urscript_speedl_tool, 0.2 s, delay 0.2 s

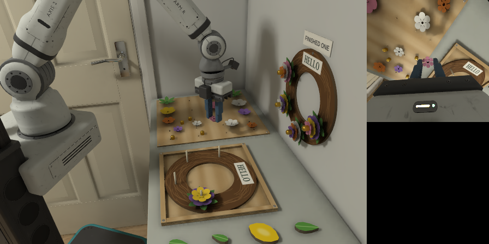R 63 419 759, 1 100 0, 67 0 -74, 28. Base. Camera 499, -4 50 87, 100 8 0

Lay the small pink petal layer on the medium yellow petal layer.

speedl(in_tool([-0.157, 0.160, 0.002, 0.00, 0.01, 0.52]), a=5)
rq_move(193)
set_base([0.000, 0.000, 0.00])
